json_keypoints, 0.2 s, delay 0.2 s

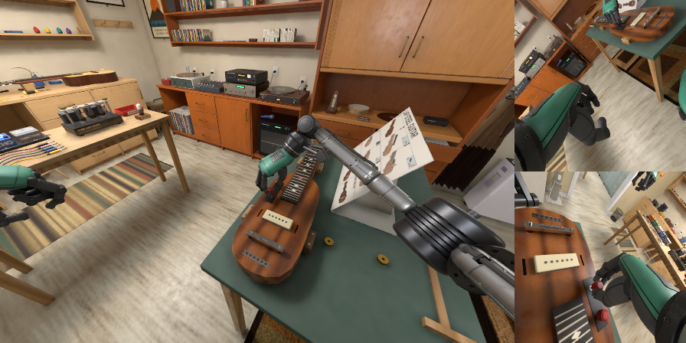R 540 -45 908, 1 2 -100, -27 96 2, 12, tips 15 32 125, 24 58 125, 5 59 125, -11 43 56, -22 42 51. L 365 450 1005, 0 0 -100, -73 68 0, 13, tips 17 -27 106, 17 -67 108, 6 -43 74, -10 -40 66, -21 -39 59. Base. Head 0 30. Camera 136 0 1293, 79 0 -61, 0 -100 0
{"right": {"points": [538.1, -47.3, 1027.7, 543.8, -60.1, 907.5, 535.2, -29.6, 908.0], "thumb": [14.8, 32.1, 124.5], "index": [23.8, 57.9, 125.1], "middle": [4.8, 59.5, 125.2], "ring": [-10.6, 42.7, 55.7], "little": [-21.8, 41.6, 51.0]}, "left": {"points": [365.1, 450.0, 1125.0, 353.3, 461.1, 1005.0, 377.3, 438.8, 1005.1], "thumb": [17.3, -27.3, 106.4], "index": [17.2, -66.9, 108.1], "middle": [6.3, -43.2, 73.8], "ring": [-9.7, -39.9, 66.1], "little": [-21.4, -39.0, 59.4]}, "base": [0.0, 0.0, 0.000], "head": [0.000, 0.524]}

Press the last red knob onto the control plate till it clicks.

{"right": {"points": [538.5, -46.8, 1022.1, 542.5, -54.2, 902.0, 537.1, -34.9, 902.3], "thumb": [15.3, 52.0, 117.6], "index": [22.6, 50.8, 122.6], "middle": [5.5, 46.8, 119.3], "ring": [-10.3, 42.6, 55.5], "little": [-21.3, 41.4, 51.3]}, "left": {"points": [365.1, 450.0, 1125.0, 353.2, 461.2, 1005.0, 377.4, 438.7, 1005.1], "thumb": [17.0, -27.6, 106.4], "index": [17.1, -66.3, 107.2], "middle": [6.3, -43.9, 73.2], "ring": [-9.7, -40.0, 66.3], "little": [-21.2, -39.0, 59.9]}, "base": [0.1, 0.0, 0.000]}
